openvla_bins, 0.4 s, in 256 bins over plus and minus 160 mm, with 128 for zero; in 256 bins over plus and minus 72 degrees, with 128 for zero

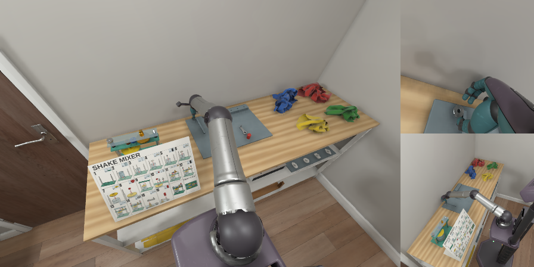R -45 -129 1144, 0 66 75, -6 -75 66, 34, tips 15 22 124, 24 72 125, 6 71 125, -10 40 66, -21 39 60. Base. Camera 832, 0 -66 -75

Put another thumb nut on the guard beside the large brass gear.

128 139 139 128 128 128 93 128 128 128 128 128 128 128 128 128 128 128 128 128 128 128 128 128 128
